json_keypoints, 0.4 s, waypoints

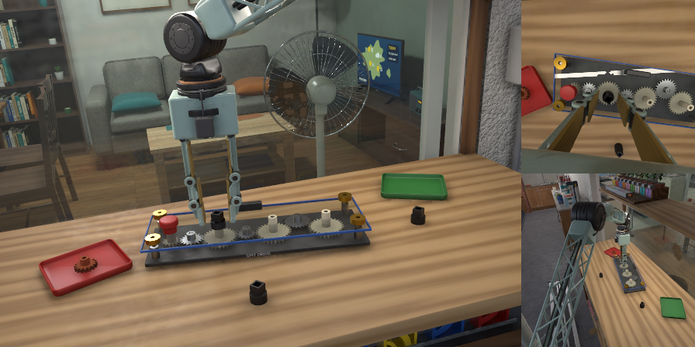R 652 702 82, 0 0 -100, -19 -98 0, 48. Base. Camera -226 816 495, 91 -22 -36, -26 -96 -7
{"arm": {"points": [652.0, 701.9, 201.7, 658.6, 735.3, 81.8, 645.6, 668.6, 81.7]}, "base": [0.0, 0.0, 0.000]}

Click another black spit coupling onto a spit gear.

{"arm": {"points": [621.5, 697.9, 234.1, 628.0, 731.0, 114.1, 614.7, 664.4, 114.2]}, "base": [0.0, -0.6, 0.000]}
